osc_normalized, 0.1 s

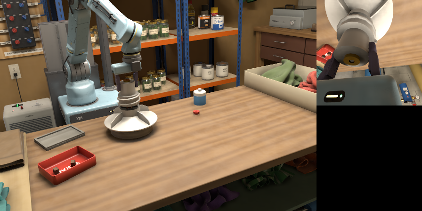R 552 130 186, 0 1 -100, 0 100 1, 57. Base. Camera 1591 -224 521, -86 37 -37, 42 91 -6

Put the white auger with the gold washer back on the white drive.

[0.000, 0.000, -0.013, 0.000, 0.000, 0.000, -0.28, 0.000, 0.000, 0.000]
